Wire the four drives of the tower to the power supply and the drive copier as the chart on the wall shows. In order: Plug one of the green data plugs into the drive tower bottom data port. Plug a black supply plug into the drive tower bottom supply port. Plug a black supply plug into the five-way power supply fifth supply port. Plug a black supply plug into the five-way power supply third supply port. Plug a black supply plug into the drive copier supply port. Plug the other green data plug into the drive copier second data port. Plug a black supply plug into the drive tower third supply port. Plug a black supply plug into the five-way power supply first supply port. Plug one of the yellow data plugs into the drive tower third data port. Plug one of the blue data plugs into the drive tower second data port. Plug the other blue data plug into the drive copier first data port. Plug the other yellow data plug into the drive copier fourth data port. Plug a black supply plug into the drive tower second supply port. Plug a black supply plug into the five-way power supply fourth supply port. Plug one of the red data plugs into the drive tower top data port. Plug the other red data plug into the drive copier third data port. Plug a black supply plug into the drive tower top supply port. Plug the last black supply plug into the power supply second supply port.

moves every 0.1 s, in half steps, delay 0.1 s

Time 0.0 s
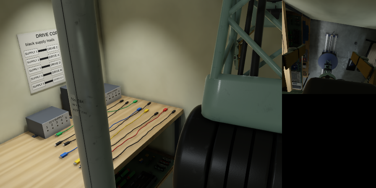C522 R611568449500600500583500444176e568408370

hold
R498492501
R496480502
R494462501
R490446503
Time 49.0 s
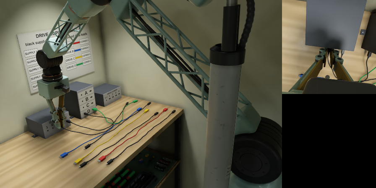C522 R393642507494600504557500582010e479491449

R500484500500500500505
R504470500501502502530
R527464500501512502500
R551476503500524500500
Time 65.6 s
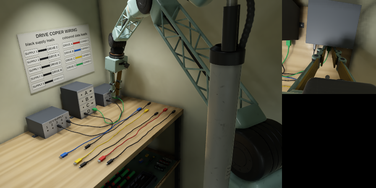C522 R455637596487599510558500581024e516501495

R558484486498542501500
R574488483499552498500
R578492481499558498500
R570496483497562499500
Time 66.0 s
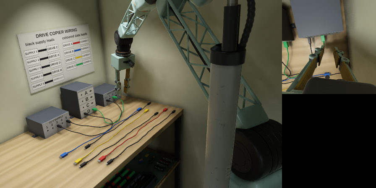C522 R469633593490598514582500558040e523493490

R565498483496564497500
R563500484496564496500
R562502485496562496500
R563502484496562496500
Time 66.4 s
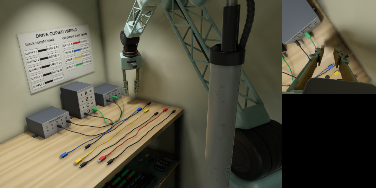C522 R483633589497599516599501513040e528487486

R561502483496564497500
R563506484496562497500
R564514486496556497500
R560522486498546496500
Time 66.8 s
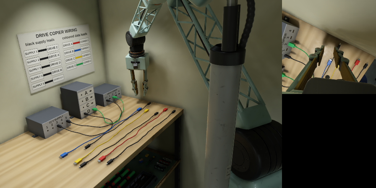C522 R497634585503599514594501467040e532484485

R546522488499534498500
R531516491499522498500
R516510496
hold
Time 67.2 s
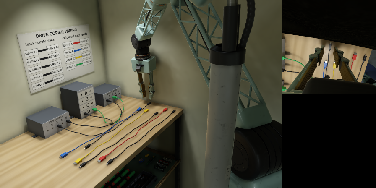C522 R506639583506599512584501446040e536483486

R500500500499500498500
hold
R500500500499500498482
hold
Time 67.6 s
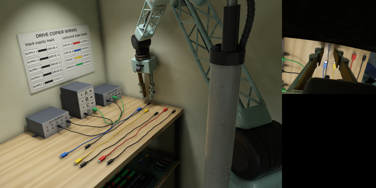C522 R506639583507599511584500445040e536484486

hold
hold
R500502500
R502514499
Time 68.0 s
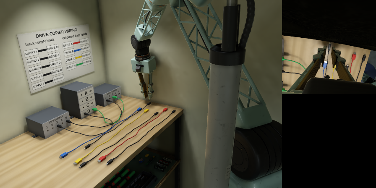C522 R506639583508599511584500446022e535484486

R502526499
R502534499500502500500
R502536499
R502534499
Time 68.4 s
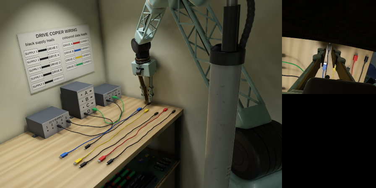C522 R506644583508599511583500445022e534486488

R502528499
R500514500
R500506500
R500500500
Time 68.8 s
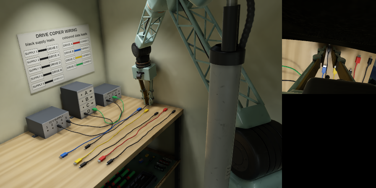C522 R507649583508599511583499445022e534488491

R500500500500500500478
hold
R500500500
hold
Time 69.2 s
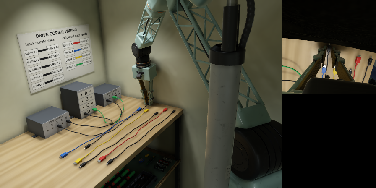C522 R507649583508599511583499445013e534488491

hold
hold
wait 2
R500484500500492500500
R497464499500484500500
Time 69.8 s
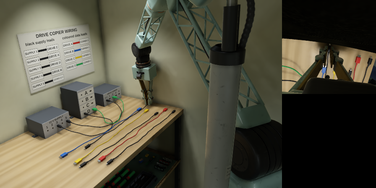C522 R507649583508599511584499445010e534488491

R492442497500470500500
R482430496500456500500
R468428489500446500500
R453434483498438501500
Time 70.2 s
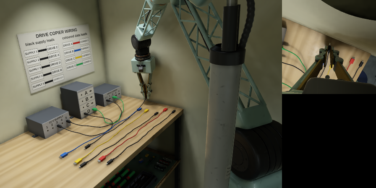C522 R504636582504599514595500470010e536482485

R446442482498436501500
R442444478498436501500
R426456463498436501500
R410472451498440501500
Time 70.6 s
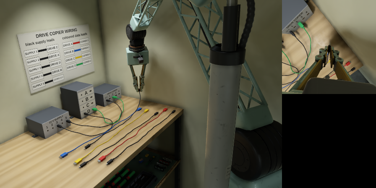C522 R492623577498599514598499519010e535476476

R399496441498452501500
R397512433498462501500
R398524430499466503500
R400526430497470504500
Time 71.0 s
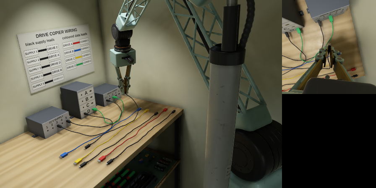C522 R470623564495599513586498551010e527474470

R400526430497472504500
R398526430497470504500
R399528432497470504500
R400528439497472504500
